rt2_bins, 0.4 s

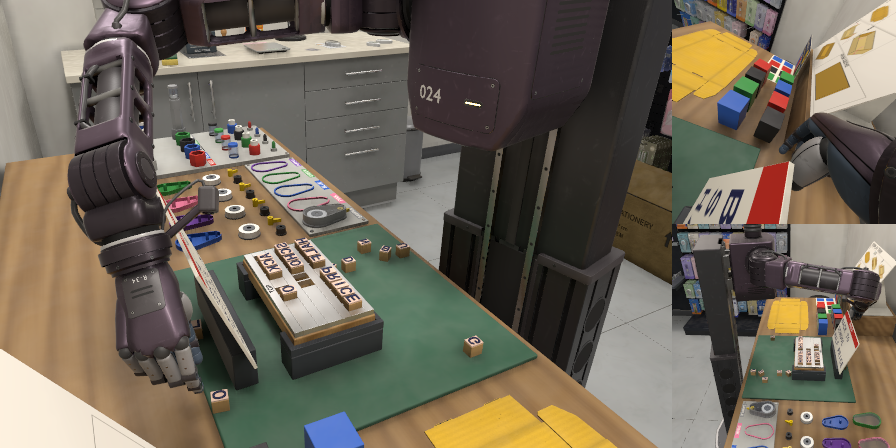R 461 -20 118, -25 -1 -97, 42 90 -12, 13, tips 13 22 105, 12 58 106, 5 36 63, -8 34 56, -18 33 50. Base. Camera 610 380 491, -57 -68 -46, -77 64 0

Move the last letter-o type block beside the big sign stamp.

0 121 104 87 145 195 150 215 128 128 128 128 128 128 128 128 128 128 128 128 128 128 128 128 128 128
